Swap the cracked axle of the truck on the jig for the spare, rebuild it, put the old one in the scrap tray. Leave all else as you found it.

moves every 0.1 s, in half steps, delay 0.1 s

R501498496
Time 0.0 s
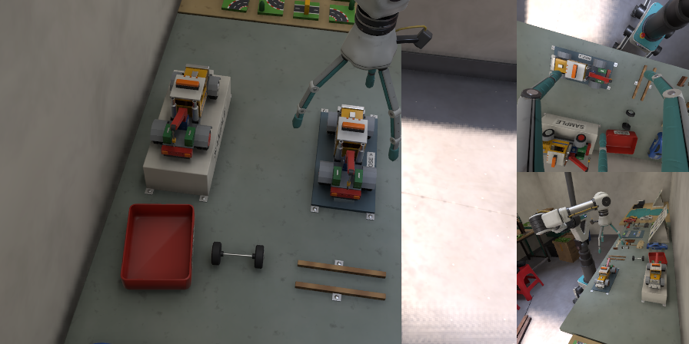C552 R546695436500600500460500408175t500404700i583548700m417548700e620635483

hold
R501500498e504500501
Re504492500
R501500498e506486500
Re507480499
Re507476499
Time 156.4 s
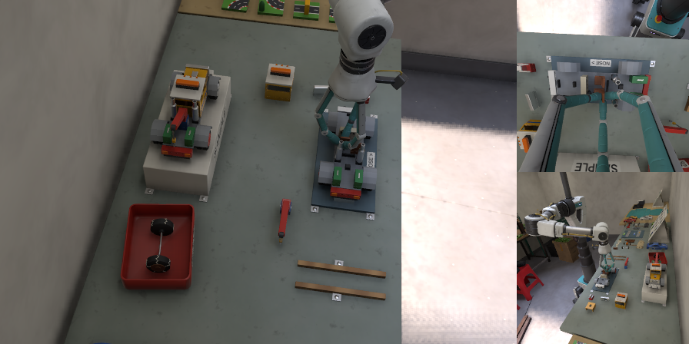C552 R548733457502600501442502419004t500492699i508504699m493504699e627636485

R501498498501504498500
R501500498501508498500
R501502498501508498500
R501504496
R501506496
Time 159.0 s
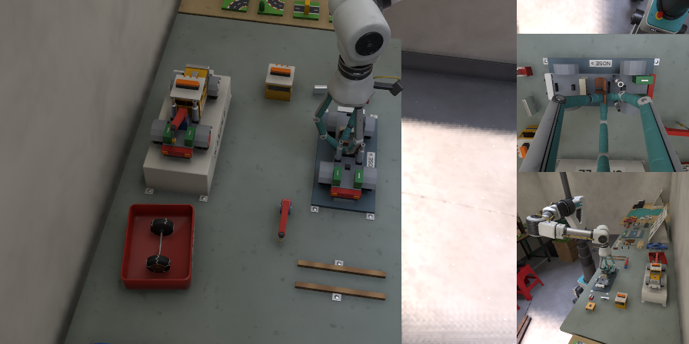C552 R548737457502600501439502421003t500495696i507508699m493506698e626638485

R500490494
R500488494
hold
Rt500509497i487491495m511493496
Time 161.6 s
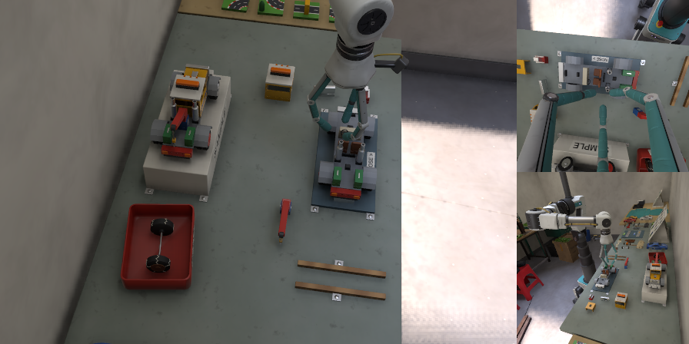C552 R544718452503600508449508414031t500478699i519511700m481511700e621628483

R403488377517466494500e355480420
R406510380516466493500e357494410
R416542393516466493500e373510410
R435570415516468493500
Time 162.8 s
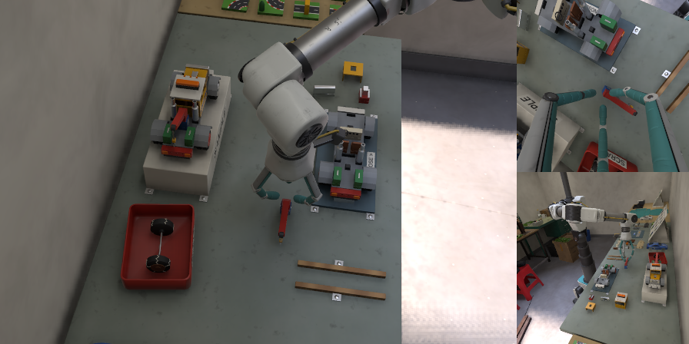C552 R520732424504596527485527405031t500478699i519511700m481511700e582632458

hold
R503508497
R503520497
R503538497
R501550498
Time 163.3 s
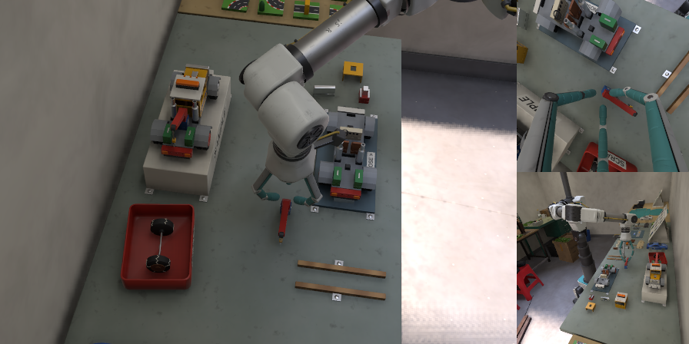C552 R520734424504596527485527405031t500478699i519511700m481511700e582633458

R501548498
R501538498
R501524498
hold
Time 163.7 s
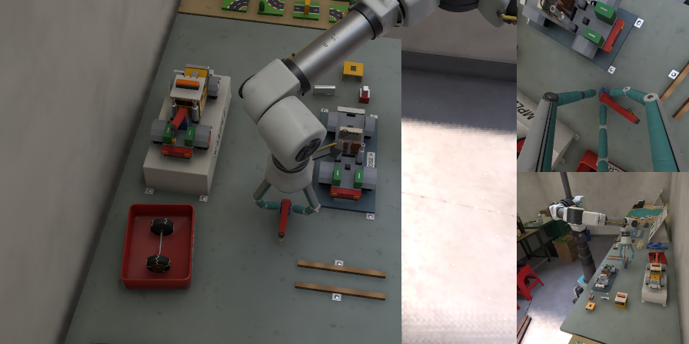C552 R520741424504596527485527405031t500478699i519511700m481511700e581637457

hold
Rt500502500i497498500m502498500
Rt500504500i495497500m504497500
Rt500504500m504497500
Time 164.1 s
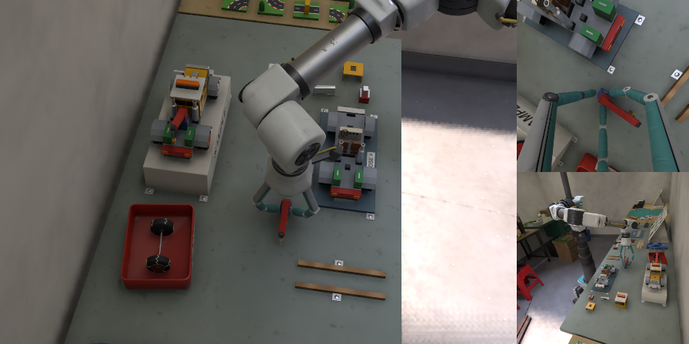C552 R520743424504596527485527405030t500478699i518511700m482511699e581638457

Rt500504500i495497500m504498500
Rt500504500i495497500m504498500
Rt500504500i495497500m504498500
Rt500504501i500500499m501500500
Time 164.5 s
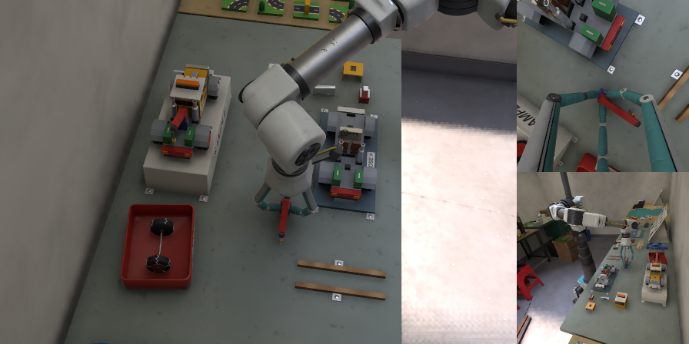C552 R520743424504596527485527405018t500484699i513507700m486508700e581638457

Rt500501500i500501499
Rt500503498i492496497m507497497
Rt500507497i486492496m513493496
Rt500510496i483491494m516491494
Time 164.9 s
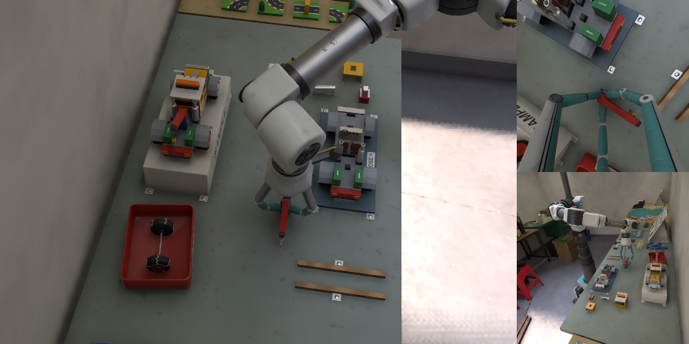C552 R520743424504596527485527405015t500487699i512506699m487507700e581638457

hold
Ri484493494m516493494
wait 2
R501482496i483494494
R503464499498500499500
R509428506491500501500
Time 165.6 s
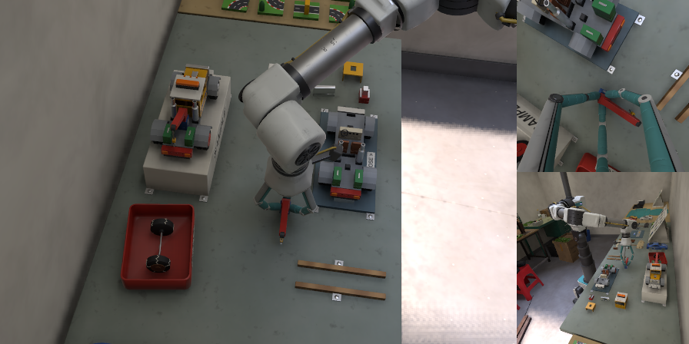C552 R520742424504596527485527405014t500488698i512505700m487506700e581638457

R522400515484500502500
R547388534477502504500
R571396553473502504500t500507498m517494494e623462595
R596424571470502505500
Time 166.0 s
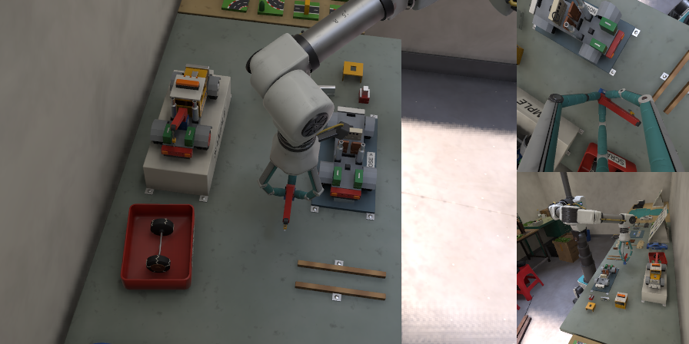C552 R523730426503598520485521403013t500488698i511506700m487506700e588632464

R613454584468502504500
R621484590469502502500
R618504587471502503500
R597526569475502503500
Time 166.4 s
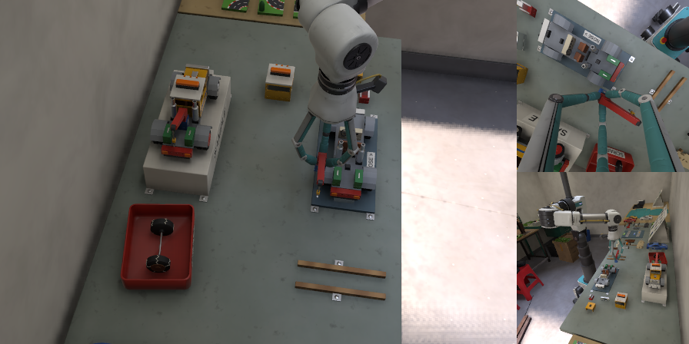C552 R538721437501600504483504401013t500488698i512506700m487506700e612630479

R569544547482502501500e604530531
R540548525i483495494m517495494e552524515
R518542509494500498500e521516506
R507528503498500499500
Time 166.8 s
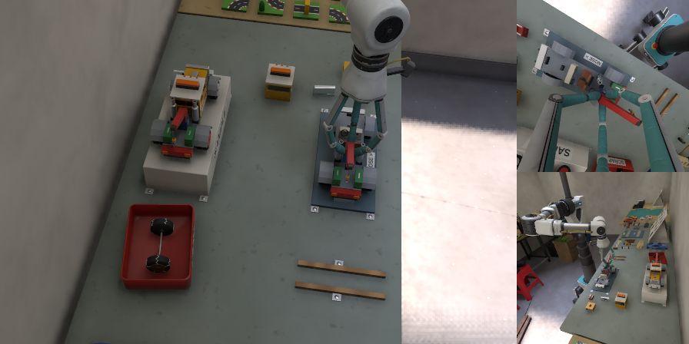C552 R551727446499600492483492402013t500489698i512506700m487507700e631635486

hold
hold
hold
Rt500506499i482495494m518494494
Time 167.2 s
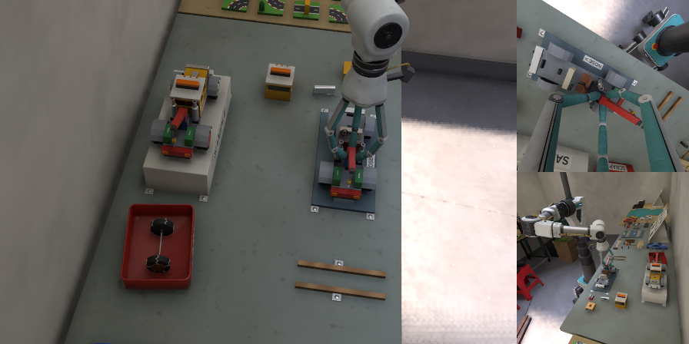C552 R552730447499600491483491402013t500489698i512506700m487507700e631636486

hold
hold
R501498496
R501500498498500499500
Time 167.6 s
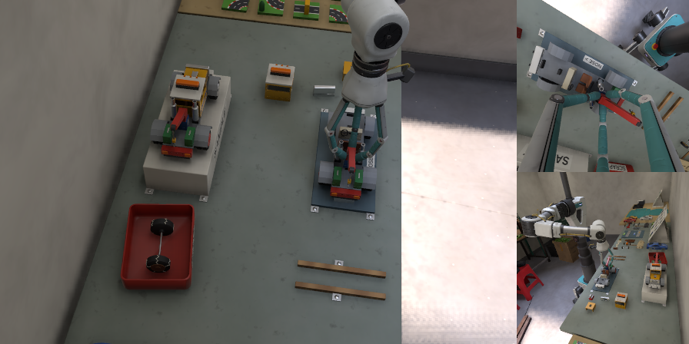C552 R552731447499600492483492402013t500489699i512506700m487507700e631636486

R500502500496502499500
R499502502496504499500
R500504500
R501504498498502499500
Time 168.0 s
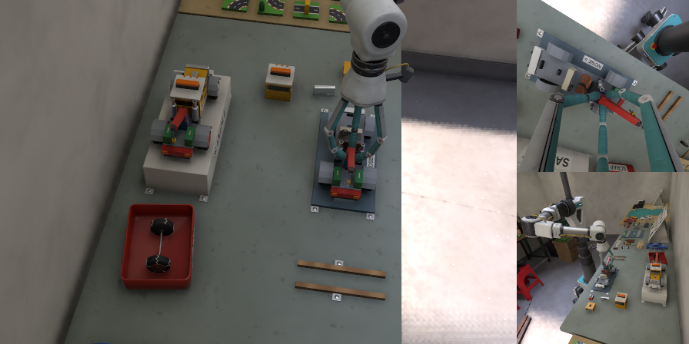C552 R551731447500599490481490402013t500489699i512506700m487507700e631637486

R501506498
R501506498t500505498i482495493m518495493
R501506498
R501506496
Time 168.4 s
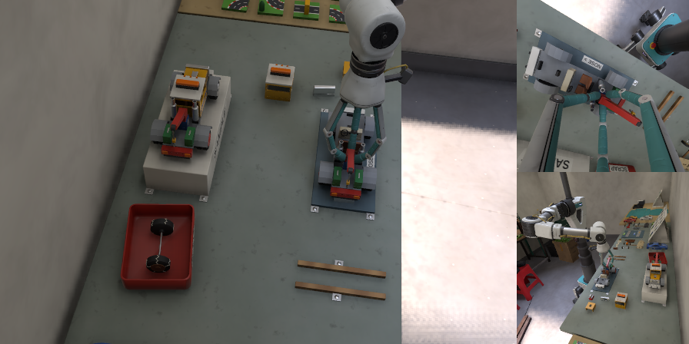C552 R551732447500599489481489402014t500489698i512506700m487507700e631637486

hold
hold
hold
R501498498
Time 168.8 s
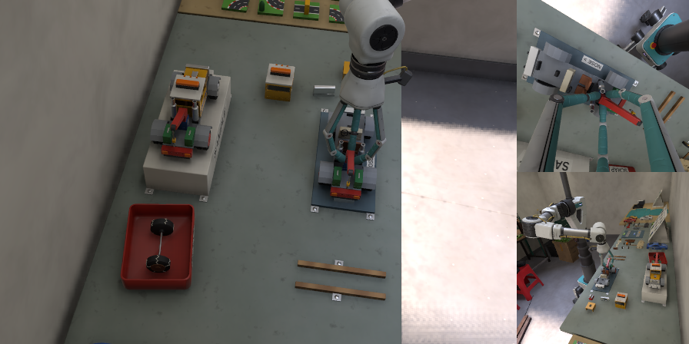C552 R551733447500599489481489402014t500489698i512506700m487507700e631638486

Rt500504499i481496493
hold
R501500498
hold
Rm519495493
Rt500504499
hold
